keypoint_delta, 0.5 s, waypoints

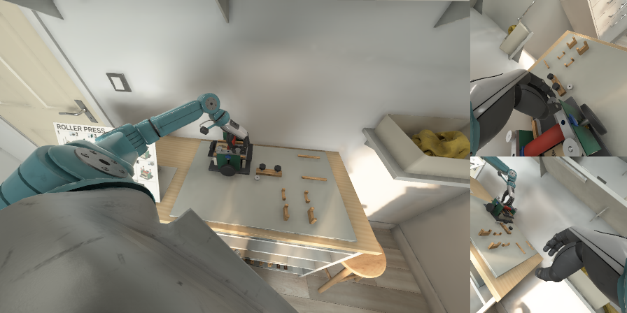R 499 338 45, -11 88 45, -21 -47 86, 40, tips 15 19 125, 24 74 126, 6 74 125. L 10 464 473, 0 100 0, -100 0 10, 13, tips 23 -34 124, 23 -64 125, 5 -60 124. Base. Head 41 47. Camera 1502, 0 73 68, 100 0 0

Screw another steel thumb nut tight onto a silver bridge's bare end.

R500500499501502497500498504t500500500i500500500m500500500 L501499499514501503487501495t488477491i499512496m501509496 B500500500 E499500
